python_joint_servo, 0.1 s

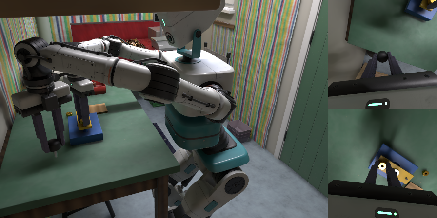R joints 108 2 -88 65 -74 100 -143, 484 30 83, 0 0 -100, 48 -87 0, 26. L joints 125 29 -115 59 119 -100 -31, 559 261 145, 1 -1 -100, -83 -55 0, 35. Torso joints 215. Base. Camera 429 913 561, -25 -85 -46, -96 27 1
right.servo_j([1.890, 0.027, -1.542, 1.143, -1.291, 1.739, -2.504])
right.gripper.move(0.026)
left.servo_j([2.176, 0.503, -2.005, 1.026, 2.079, -1.739, -0.535])
left.gripper.move(0.035)
torso.move(0.215)
base.move(0.000, 0.000, 0.000)

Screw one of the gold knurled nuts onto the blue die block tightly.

right.servo_j([1.892, 0.029, -1.544, 1.148, -1.288, 1.737, -2.466])
right.gripper.move(0.015)
left.servo_j([2.177, 0.503, -2.005, 1.025, 2.079, -1.740, -0.535])
left.gripper.move(0.024)
